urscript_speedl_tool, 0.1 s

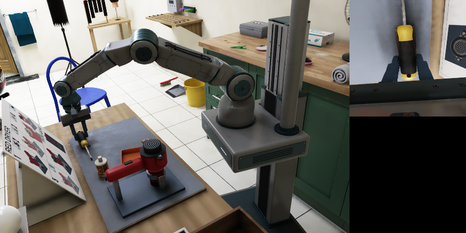R -451 604 1010, 1 100 0, -88 0 -48, 32. Base. Camera 647, -4 48 88, 100 9 0

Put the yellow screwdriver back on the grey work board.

speedl(in_tool([-0.002, -0.001, 0.013, 0.00, 0.00, 0.00]), a=5)
rq_move(189)
set_base([0.000, 0.000, 0.00])
